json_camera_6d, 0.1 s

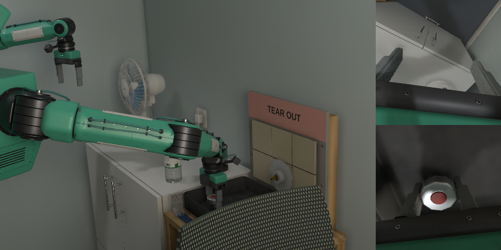R 94 275 1872, 6 95 29, 49 23 -84, 48. L -457 -169 2048, 6 96 28, -75 -14 65, 110. Base. Camera 822, -6 -96 -28
{"right": {"position": [0.094, 0.275, 1.872], "rotation": [0.869, -0.195, 0.454, 0.491, 0.228, -0.841], "gripper": 0.048}, "left": {"position": [-0.457, -0.169, 2.048], "rotation": [-0.661, 0.244, -0.709, -0.748, -0.142, 0.648], "gripper": 0.110}, "base": [0.000, 0.000, 0.000]}

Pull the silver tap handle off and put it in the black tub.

{"right": {"position": [0.094, 0.281, 1.874], "rotation": [0.870, -0.183, 0.458, 0.490, 0.224, -0.842], "gripper": 0.038}, "left": {"position": [-0.457, -0.169, 2.048], "rotation": [-0.661, 0.244, -0.709, -0.748, -0.142, 0.648], "gripper": 0.110}, "base": [0.000, 0.000, 0.000]}
